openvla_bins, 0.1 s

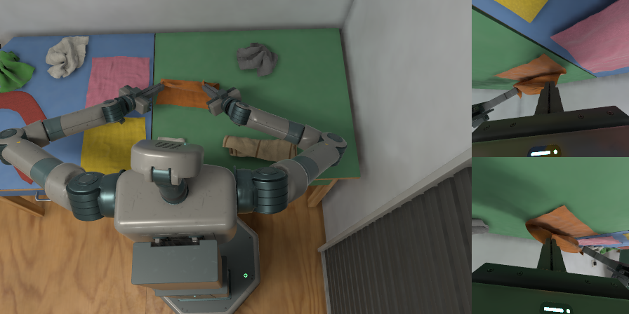R -120 -280 1667, -54 -48 69, -81 52 -28, 2. L -306 -284 1665, 56 -46 69, -79 -54 29, 2. Base. Camera 2357, 1 -34 -94

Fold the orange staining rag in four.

128 132 130 132 128 127 2 128 131 131 132 130 133 0 128 128 128
